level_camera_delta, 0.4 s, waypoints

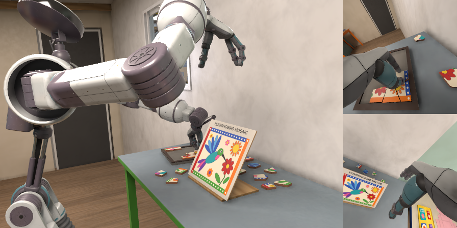R 179 -9 1054, 0 100 0, 97 0 24, 119, tips 21 -14 152, 30 130 154, 6 130 155. L 130 486 1650, 18 98 9, 50 -1 -87, 8, tips 21 -41 153, 23 -83 155, 9 -56 78. Base. Camera 538, -1 16 99, 100 6 0

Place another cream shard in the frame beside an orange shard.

R500500500 L498502498500500500492t502481493i503519495m500500500 B500500500
